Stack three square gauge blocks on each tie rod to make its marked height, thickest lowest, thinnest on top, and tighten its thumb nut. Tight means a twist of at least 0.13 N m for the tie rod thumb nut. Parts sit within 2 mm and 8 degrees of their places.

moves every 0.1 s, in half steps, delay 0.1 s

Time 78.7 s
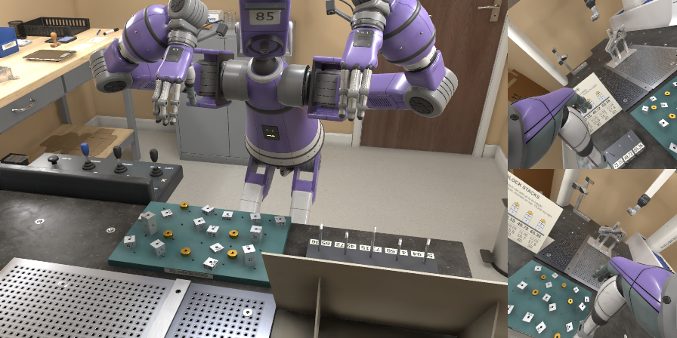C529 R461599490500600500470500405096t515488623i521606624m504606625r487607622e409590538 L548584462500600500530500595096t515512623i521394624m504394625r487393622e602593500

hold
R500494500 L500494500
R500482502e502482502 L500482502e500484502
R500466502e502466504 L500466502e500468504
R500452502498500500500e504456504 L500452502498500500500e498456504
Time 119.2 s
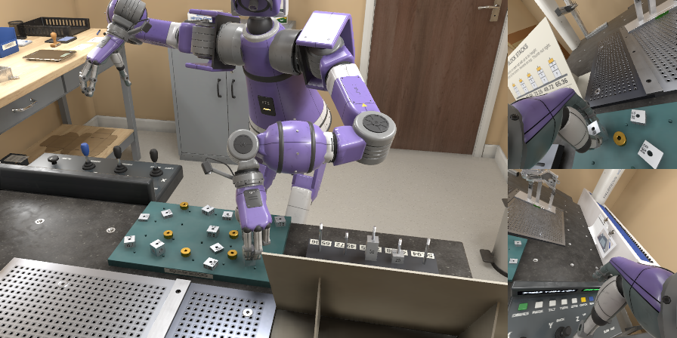C529 R400607556500600500427500432096t515488623i521606624m504606625r487607622e399586642 L498662444500600500474500597020t515472624i524438625m507437625r490459563e566614482

Li499508498r500500497
L500498500
L504490499500502500500r500500497
L511480502500504500500
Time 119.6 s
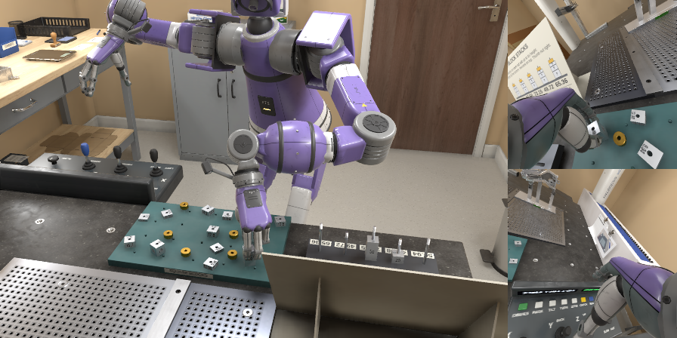C529 R400607556500600500427500432096t515488623i521606624m504606625r487607622e399586642 L498661445500600500474500597019t514472624i524438626m506437625r490459560e567613482

L526466505500508500500
L547456508500514500500r500499498
L568450512500522500500
L583448517500528500500
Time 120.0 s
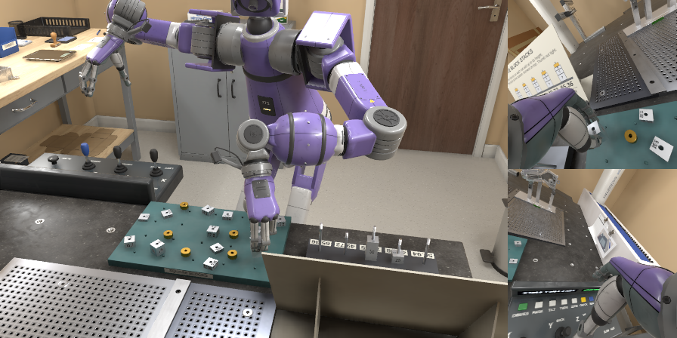C529 R400607556500600500427500432096t515488623i521606624m504606625r487607622e399586642 L505654446500600500483500599019t514472624i524438626m506437625r490459558e579608484

L590448518500530500500r500499499
L590450518500528500500
L581454517500526500500
L575460515502524500500
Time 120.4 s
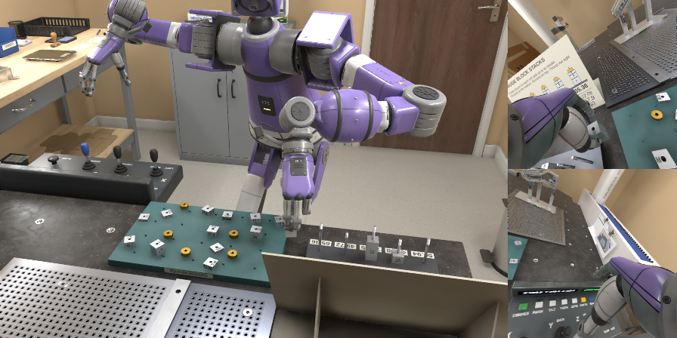C529 R400607556500600500427500432096t515488623i521606624m504606625r487607622e399586642 L525643449500600499505501600019t514472624i524438626m506437625r490458556e602596496

L557474510502518500500
L542484507500514500500
L526498505500508500500
L511506502500504500500
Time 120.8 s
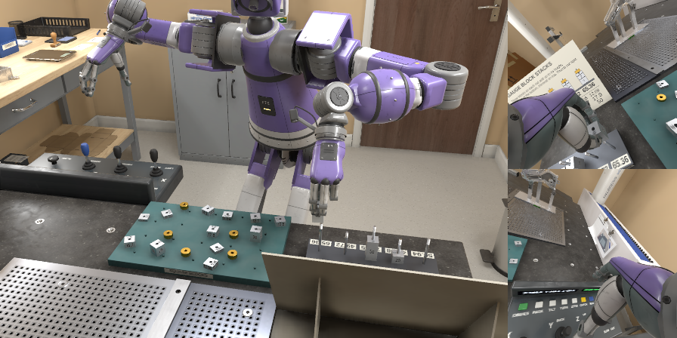C529 R400607556500600500427500432096t515488623i521606624m504606625r487607622e399586642 L536638452500600499518501598019t514472624i524438626m506437625r490458556e612589506

hold
hold
hold
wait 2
L500502500502498502500
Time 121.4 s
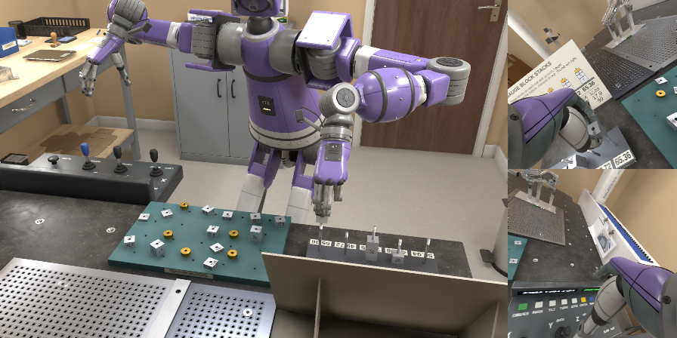C529 R400607556500600500427500432096t515488623i521606624m504606625r487607622e399586642 L537639452500600499519501598019t514472624i524438626m506437625r490458556e612589506

L500506498503492505500
L500510498503492505500
L500510500
L500510500
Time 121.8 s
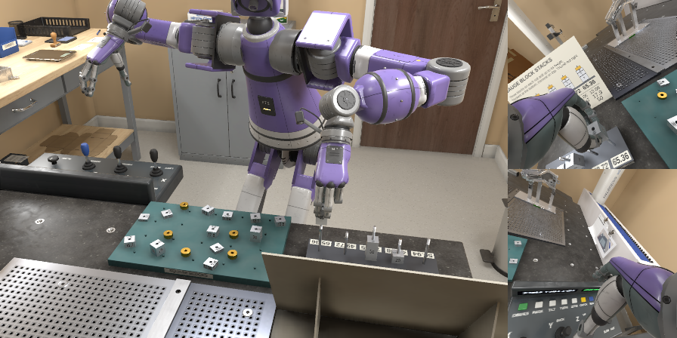C529 R400607556500600500427500432096t515488623i521606624m504606625r487607622e399586642 L537640452497600501515499599019t514472624i524438626m506437625r490458556e612590506

L500510500
hold
hold
hold
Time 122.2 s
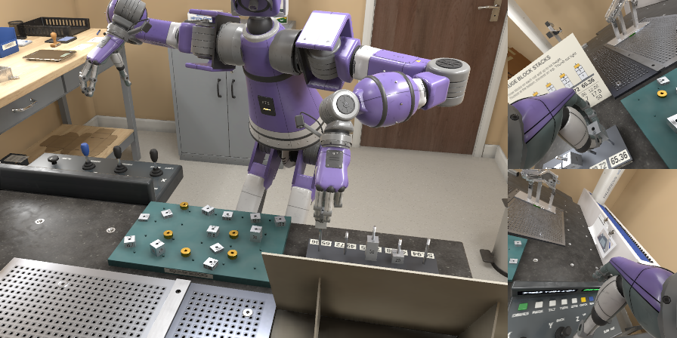C529 R400607556500600500427500432096t515488623i521606624m504606625r487607622e399586642 L537642452497600501515499599019t514472624i524438626m506437625r490458556e612590506

L500506500
L500514500
L500526500
L500536500
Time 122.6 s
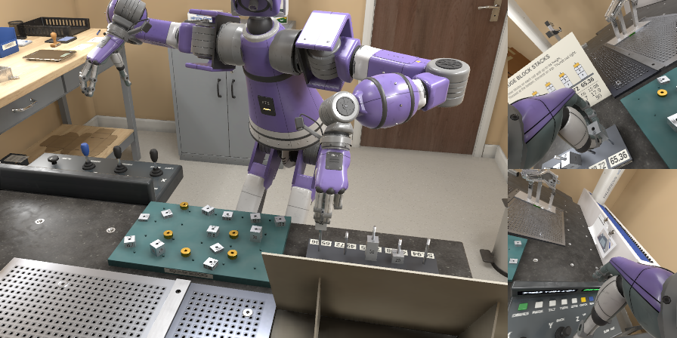C529 R400607556500600500427500432096t515488623i521606624m504606625r487607622e399586642 L537644451497600501515499599019t514472624i524438626m506437625r490458556e612590506

L500544502
L500546502
L500542500
L500532500
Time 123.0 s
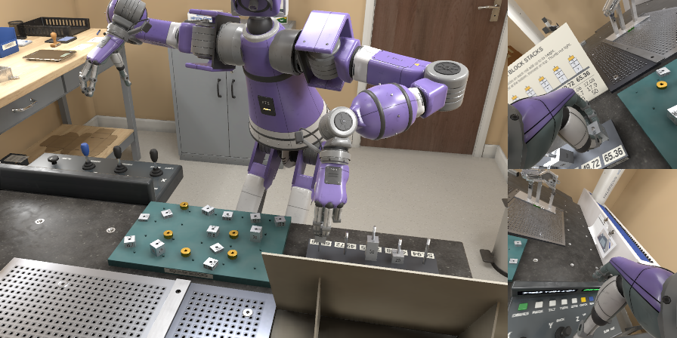C529 R400607556500600500427500432096t515488623i521606624m504606625r487607622e399586642 L537654452497600501515499599019t514472624i524438626m506437625r490458556e611593505

L500524500
L500518500
L500512500
L500506500
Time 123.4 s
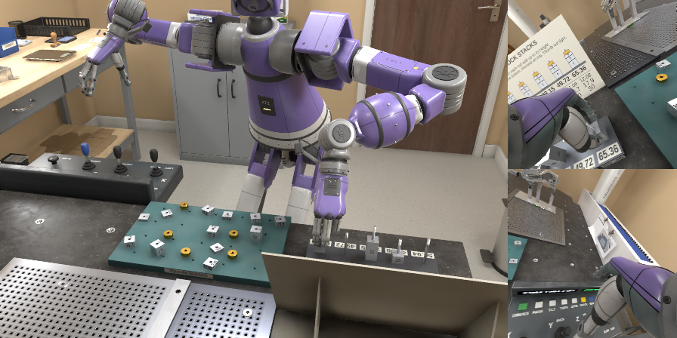C529 R400607556500600500427500432096t515488623i521606624m504606625r487607622e399586642 L537659452497600501515499599019t514472624i524438626m506437625r490458556e610594505

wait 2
Lt501493498i499504499m500503499
Lt499500500i500501500m500501500
Lt500501500i500499500m500499500
Lt500501500i500498500m500498500
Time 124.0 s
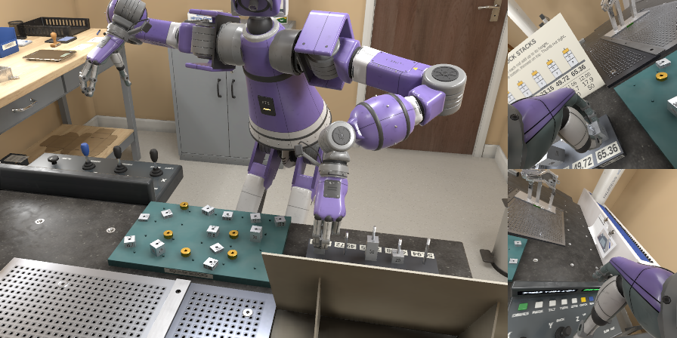C529 R400607556500600500427500432096t515488623i521606624m504606625r487607622e399586642 L537660452497600501515499599023t514474624i524437626m506436625r490458556e610594505

Lt500502500i500497500m500497500
Lt500502500i500497500m500497500
Lt501504500i500493500m500495500r500501504
L500496500t501502500i500495500r500502506
L498486500r500502506
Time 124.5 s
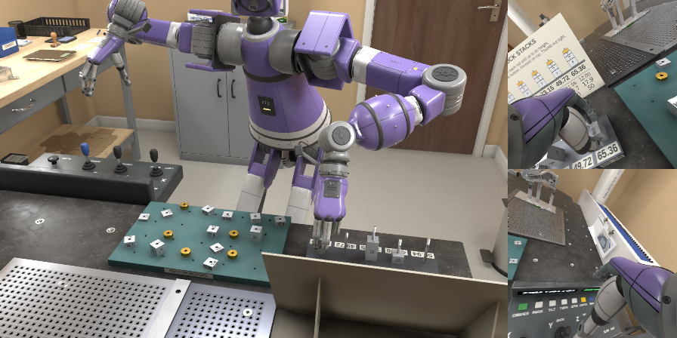C529 R400607556500600500427500432096t515488623i521606624m504606625r487607622e399586642 L537660452497600501515499599031t515477624i524430626m506431625r490459560e610594505

L491478504r500501505
L477470509r500500504
L458470515500504500500
L436476524500506498500e468516464
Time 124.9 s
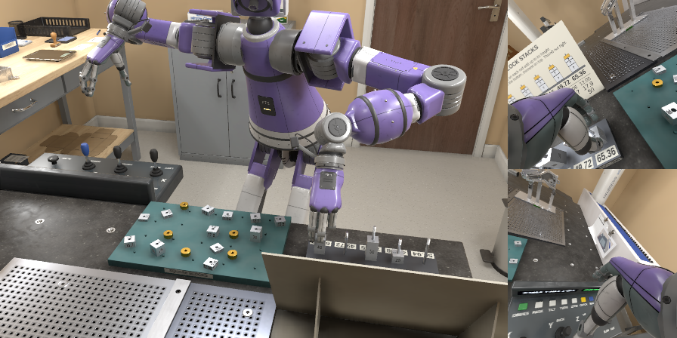C529 R400607556500600500427500432096t515488623i521606624m504606625r487607622e399586642 L532654453497600501516499599032t515477624i524430626m506430625r490460565e609595503

L417486532500508498500r500500501e449530452
L409496534500508498500e436540448
L410506536500508498500e428544450
L417512532500508498500e429540456
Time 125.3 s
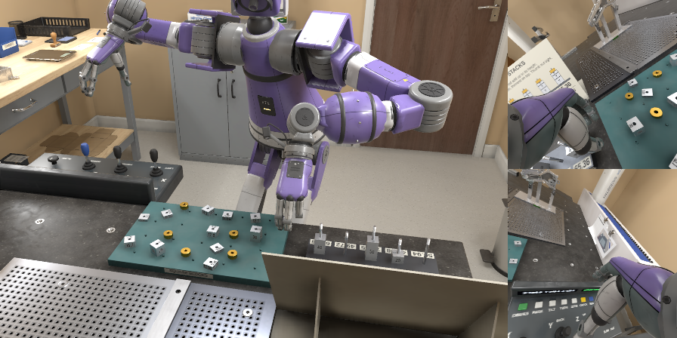C529 R400607556500600500427500432096t515488623i521606624m504606625r487607622e399585642 L513652461499600501522500598032t515477624i524430626m506430625r490460566e595603492

L436518526500506498500
L453522518500506498500
L472522510
L487518507
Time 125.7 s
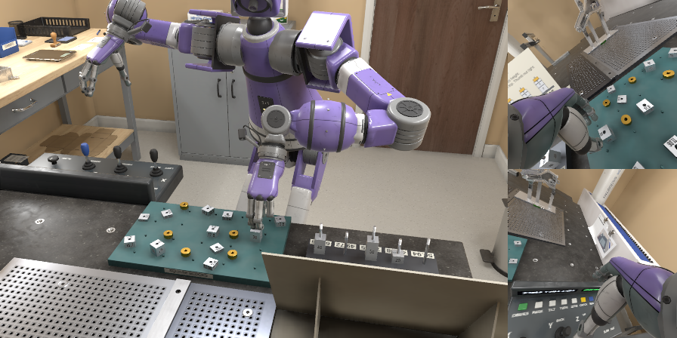C529 R400607556500600500427500432096t515488623i521606624m504606625r487607622e399586642 L502657465500600500526500597032t515477624i524430626m506430625r490460566e585609487

L497512503
hold
hold
L500500500
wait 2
L500506500
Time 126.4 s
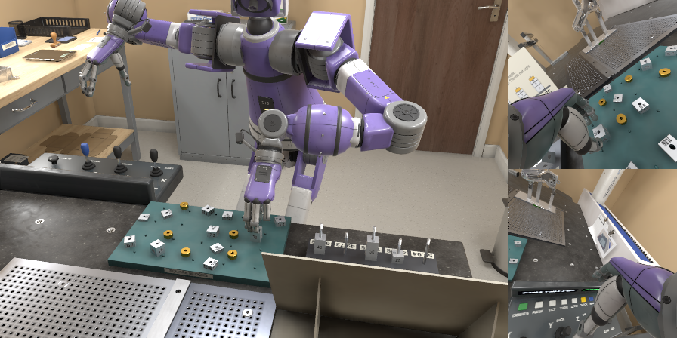C529 R400607556500600500427500432096t515488623i521606624m504606625r487607622e399586642 L502658466500600500526500597032t515477624i524430626m506430625r490460566e584610487

L500514500
L500520500498500500500
L500522500
L500516500
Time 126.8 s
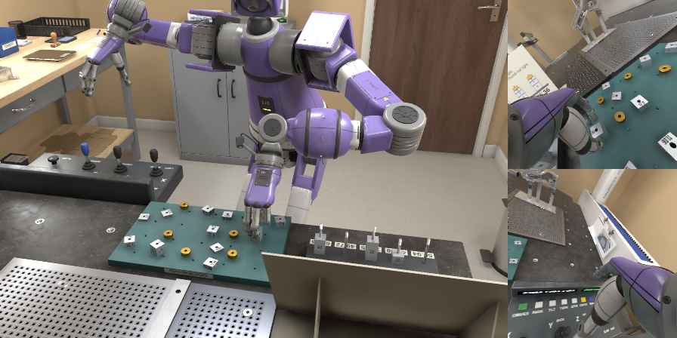C529 R400607556500600500427500432096t515488623i521606624m504606625r487607622e399586642 L502662466500600500526500597032t515477624i524430626m506430625r490460566e584612488

L500510500
hold
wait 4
L500502500t500495500i500507499m500504500
hold
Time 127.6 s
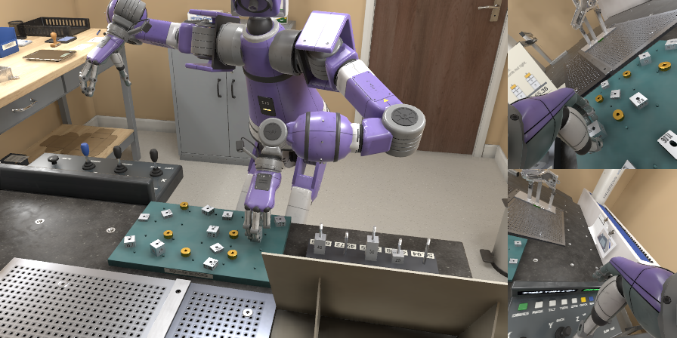C529 R400607556500600500427500432096t515488623i521606624m504606625r487607622e399586642 L502663466500600499526501597032t515477624i524430626m506430625r490460566e584612488

Lt500495500i500506500m500504500
Lt500495500i499500500m500505500
Lt501500500i500499500
Lt500501500m500505500
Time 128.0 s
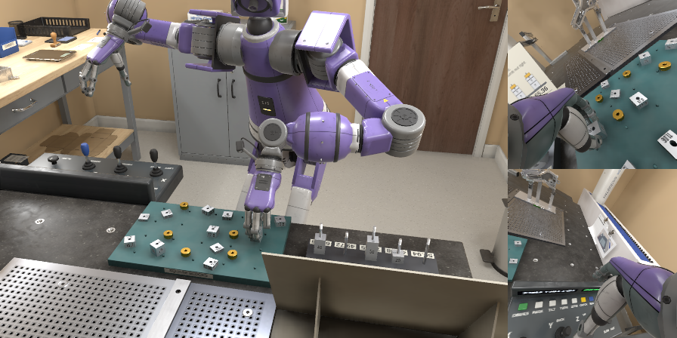C529 R400607556500600500427500432096t515488623i521606624m504606625r487607622e399586642 L502664466500600500526501597022t515472625i524435626m506435625r490460566e584612488

Lt500495498i500504499m500501499
Lt500488497i499507499m500503498r500500497
Lt501483495i499508498m500504497
Lt501485496r500500497
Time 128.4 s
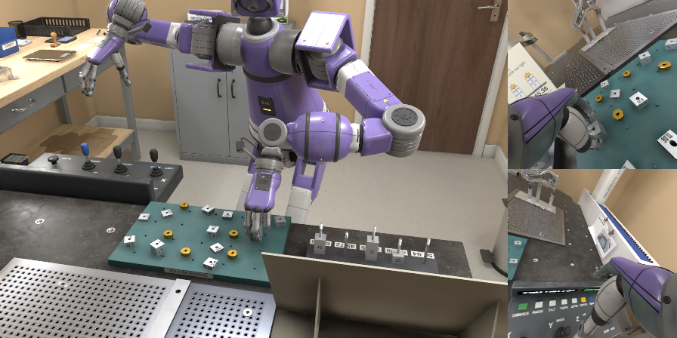C529 R400607556500600500427500432096t515488623i521606624m504606625r487607622e399586642 L502664466500600500526501597020t515471624i524436625m506436625r490460565e584612488

Lm500506498r500500497
Lr500500497
hold
L500490500t502486496r500500497
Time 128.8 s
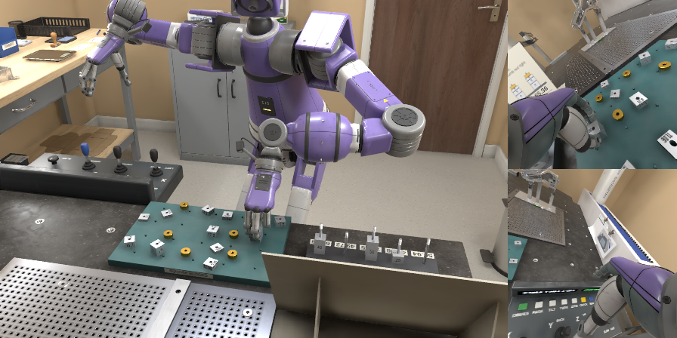C529 R400607556500600500427500432096t515488623i521606624m504606625r487607622e399586642 L502664466500600500526501597019t514471624i524437625m506436625r490460561e584612488

L502476500
L511456496
L523440493i499507498r500499498
L543436489
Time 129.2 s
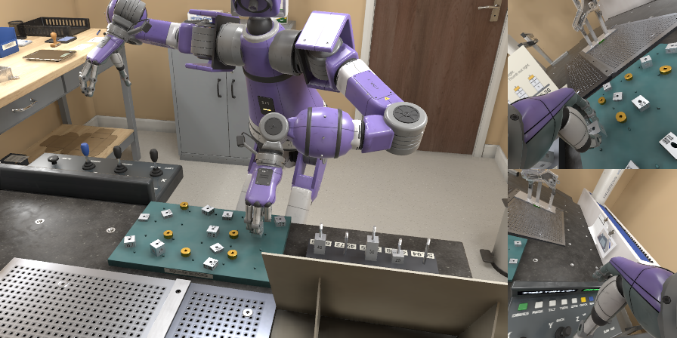C529 R400607556500600500427500432096t515488623i521606624m504606625r487607622e399586642 L503657465500600499526501597019t515471624i524437625m506436625r490460558e587608488

L564438482502498500500e563446525
L579448477r500499499e572444540
L591458474500498500500e579444555
L599468475500498500500
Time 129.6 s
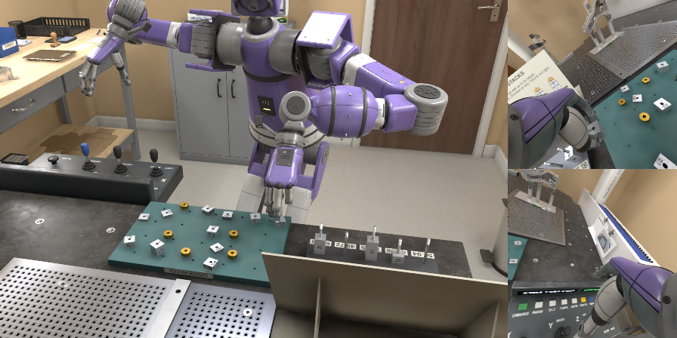C529 R400607556500600500427500432096t515488623i521606624m504606625r487607622e399586642 L518644461500600500525500597019t515471624i524437625m506436625r490458557e602596496

L601476474500498500500
L602484472500496500500
L600490472
L602494472500498500500
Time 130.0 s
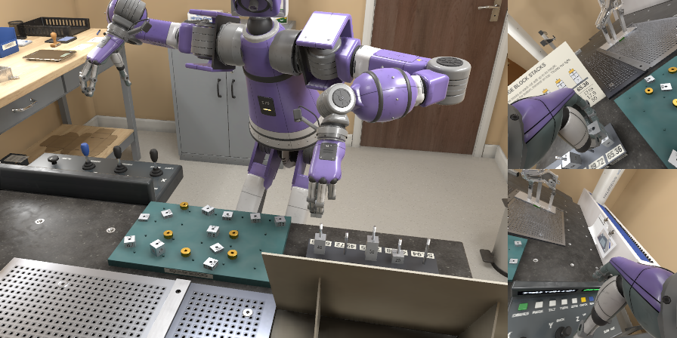C529 R400607556500600500427500432096t515488623i521606624m504606625r487607622e399586642 L540640455500600500523500597019t515471624i524437625m506436625r490458556e616585513

L602494472500496500500
L600494472
L604494471e517474550
L602496472500498500500e513482542
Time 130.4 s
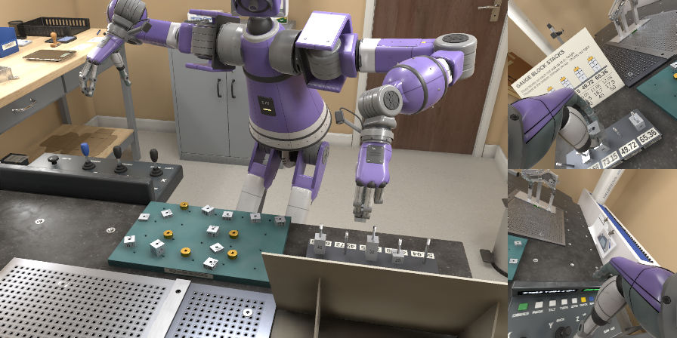C529 R400607556500600500427500432096t515488623i521606624m504606625r487607622e399586642 L563639448500600500521500598019t515471624i524437625m506436625r490458556e622577526

L602496472500496500500e509484533
L591500476e504490520
L579506479500498498500
L560514483t503487497r500499499
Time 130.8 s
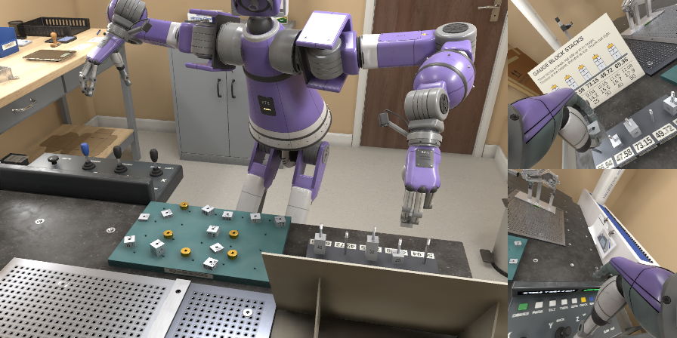C529 R400607556500600500427500432096t515488623i521606624m504606625r487607622e399586642 L584639442499600500519500598019t515471624i524437625m506436625r490458556e624575531

L539518490500498500500
L522518495
L508514498
L500508500
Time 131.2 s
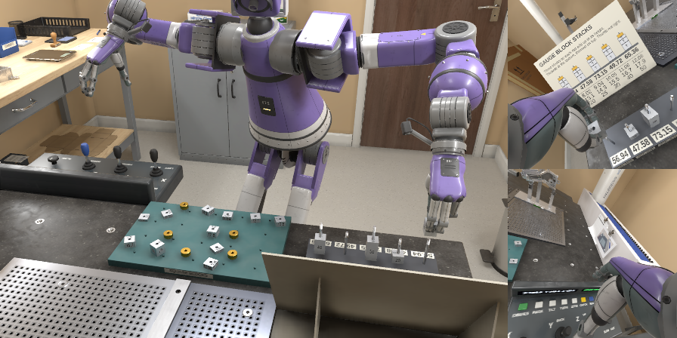C529 R400607556500600500427500432096t515488623i521606624m504606625r487607622e399586642 L592642440500600501518500598019t516471624i524436625m506436625r490457555e624575531

hold
hold
L500498500
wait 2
L500502500500502500500
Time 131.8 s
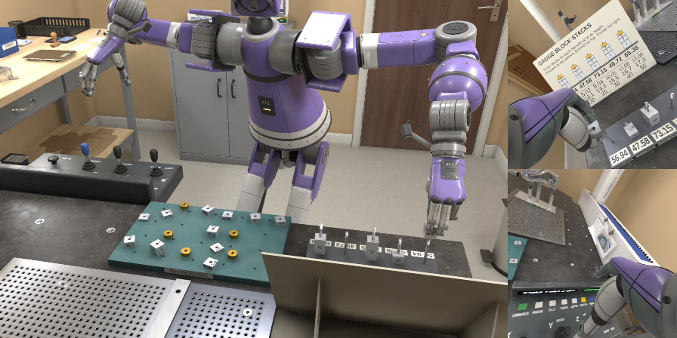C529 R400607556500600500427500432096t515488623i521606624m504606625r487607622e399586642 L592643440500600500518500598019t516471624i524436625m506436625r490457555e624575531

L502506500
L502508500500502500500
L500510500t501486496
L498510500
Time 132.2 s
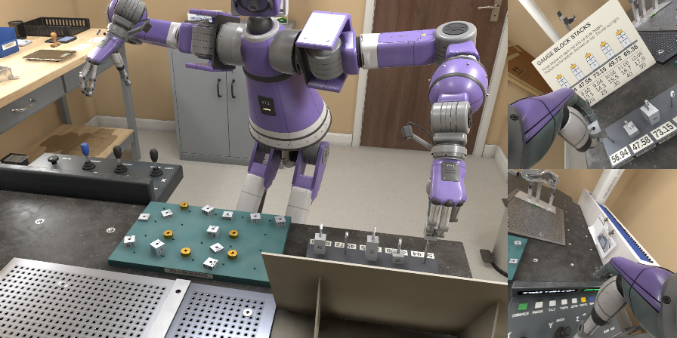C529 R400607556500600500427500432096t515488623i521606624m504606625r487607622e399586642 L592644440500600500520500598019t516471624i524436625m506436625r490457555e624575530

L498510500
hold
L500502500
hold
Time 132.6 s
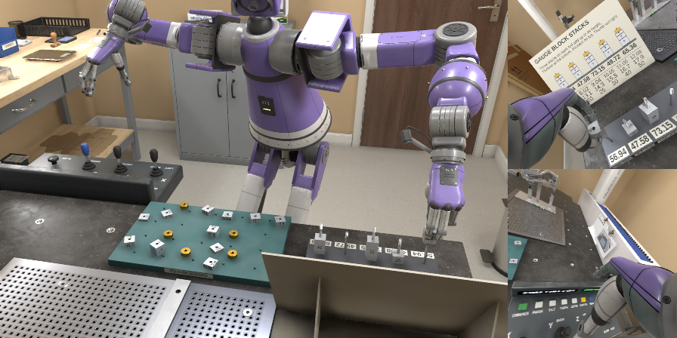C529 R400607556500600500427500432096t515488623i521606624m504606625r487607622e399586642 L592646440500600500520500598019t515471624i524436625m506436625r490457555e623575530

hold
L500504500
L500510500
L500522500
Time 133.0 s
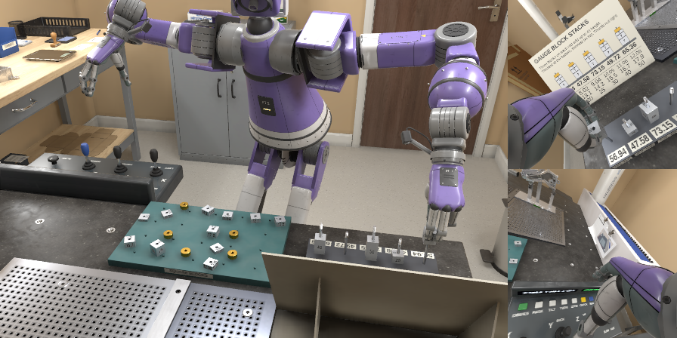C529 R400607556500600500427500432096t515488623i521606624m504606625r487607622e399586642 L592648440500600500520500598019t515471624i524436625m506436625r490457555e623576530

L500532500
L500540500
L500542500
L500536500
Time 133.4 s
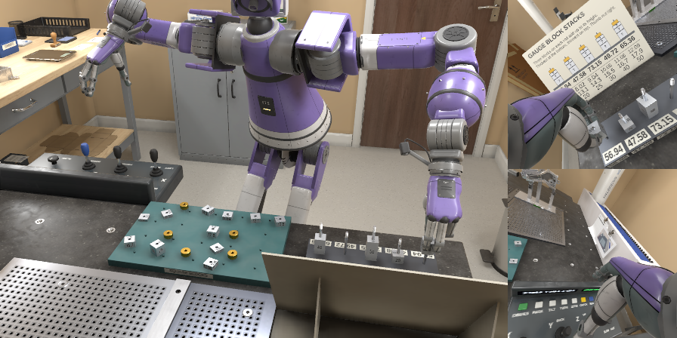C529 R400607556500600500427500432096t515488623i521606624m504606625r487607622e399586642 L592656440500600501520500598019t515471624i524436625m506436625r490457555e623577527

L500528500
L500520500
L500514500
L500510500
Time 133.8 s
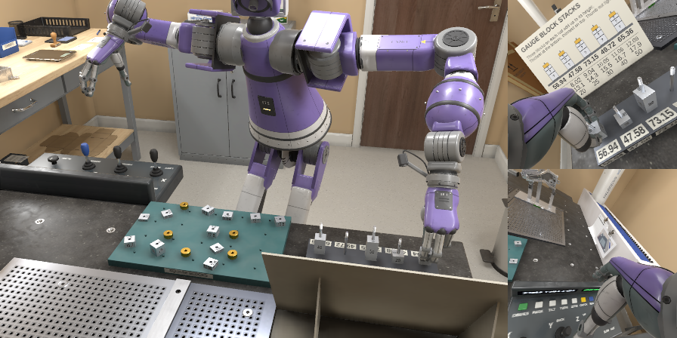C529 R400607556500600500427500432096t515488623i521606624m504606625r487607622e399586642 L592661440500600500520500598019t515471624i524436625m506436625r490457555e622578525

L500506500t500487497
hold
hold
hold
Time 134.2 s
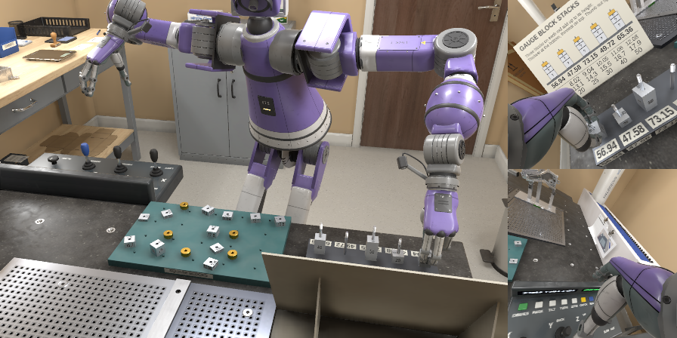C529 R400607556500600500427500432096t515488623i521606624m504606625r487607622e399586642 L592662440500600500520500598019t515471625i524437625m506436625r490457555e622579525

Lt501490497i499506498m500504498
Lt500497499i500502499m500502499
Lt500501500i500499500m500499500
Lt500501500i500498500
Lt500501500i500498500m500498500
Lt500502500i500497500m500497500
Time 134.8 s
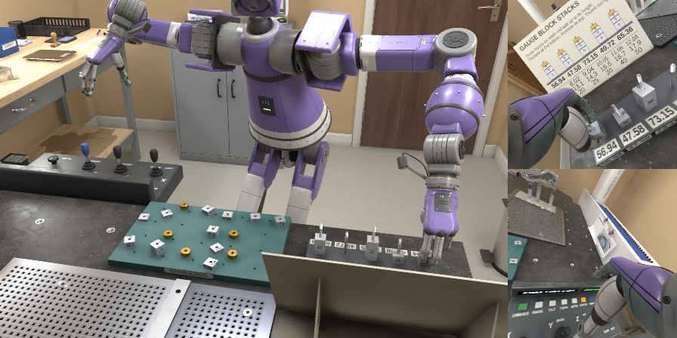C529 R400607556500600500427500432096t515488623i521606624m504606625r487607622e399586642 L592662440500600500520500598023t514473625i524435625m506434625r490457555e622579525

Lt500505500i500495500m500495500r500501502
L500492500t500504500m500496500r500501505
L498480500r500501506
L492466502500502500500t501500500r500501505
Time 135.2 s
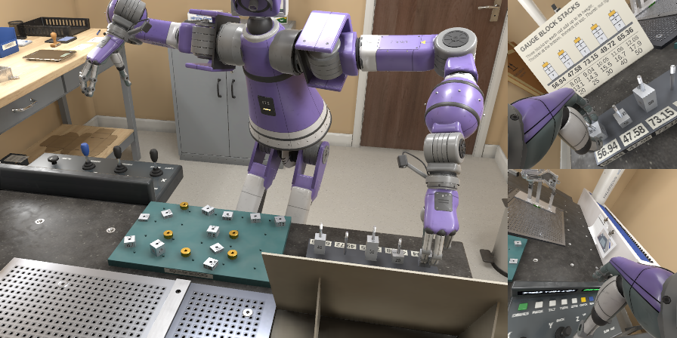C529 R400607556500600500427500432096t515488623i521606624m504606625r487607622e399586642 L592659440500600500520500598032t514477625i524430625m506430625r490458560e622578526

L484454501r500501505
L468446503500504500500r500501504e505500513
L448444505500506500500r500501503
L428450505500508500500r500501502
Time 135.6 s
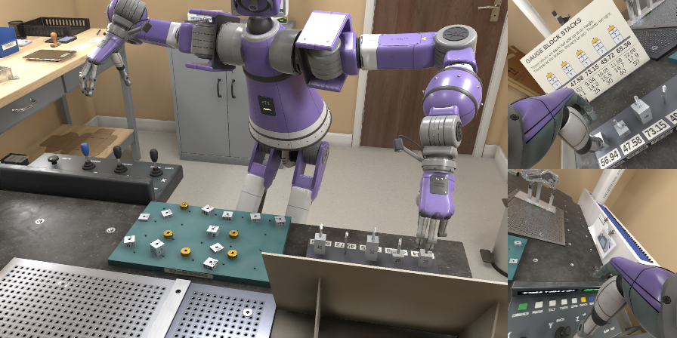C529 R400607556500600500427500432096t515488623i521606624m504606625r487607622e399585642 L585648441500600500523500597032t515477625i524430625m506430625r490459565e623577528

L411462507500510500500
L402476509500512502500
L398484510500512502500
L398492510500512500500
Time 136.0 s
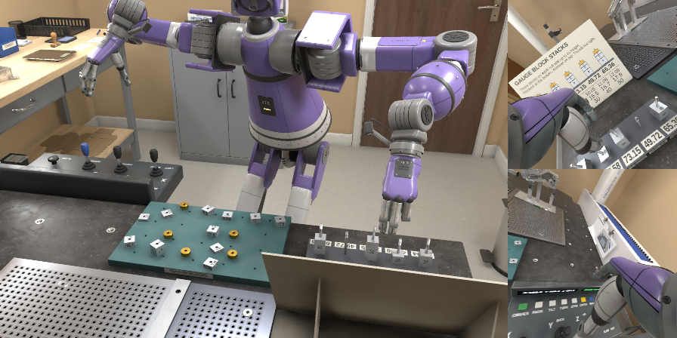C529 R400607556500600500427500432096t515488623i521606624m504606625r487607622e399585642 L564642443499600500531500595032t515477625i524430625m506430625r490460566e621580522

L397500508500512500500
L397504508500512500500
L398506510500510500500
L398510510500510500500
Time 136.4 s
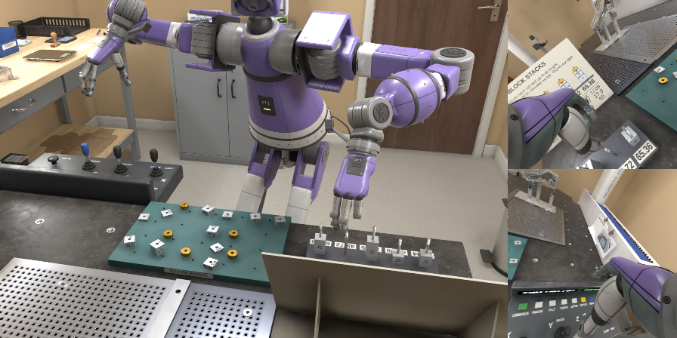C529 R400607556500600500427500432096t515488623i521606624m504606625r487607622e399585642 L541642445500600500539500592032t515477625i524430625m506430625r490460566e614588509

L398512510500512500500
L398514510500512500500
L398514510500512500500e438534442
L400514509500512500500
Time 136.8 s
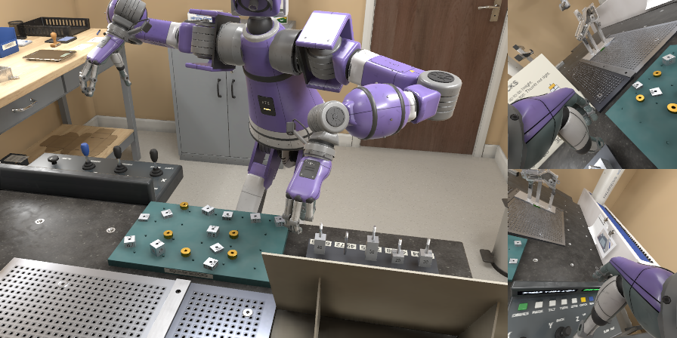C529 R400607556500600500427500432096t515488623i521606624m504606625r487607622e399586642 L519645447500600500547500588032t515477625i524430625m506430625r490460566e601597496

L399514507500512500500
L400516509500512502500
L398516510500512502500
L400516509498510500500
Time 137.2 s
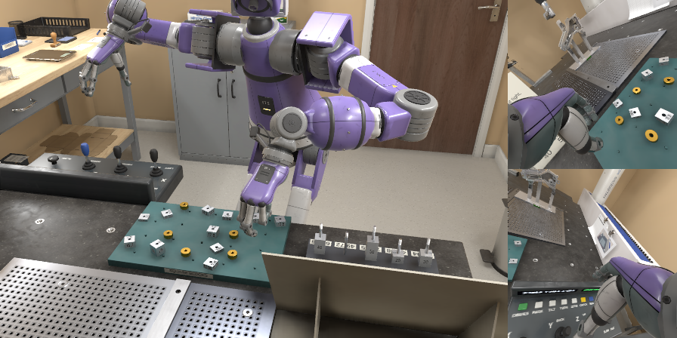C529 R400607556500600500427500432096t515488623i521606624m504606625r487607622e399586642 L496649449500600501555499584032t515477625i524430625m506430625r490460566e584604485

L400514509498510500500e414520469
L396516510500512500500
L400514509500512500500
L398516510498512500500
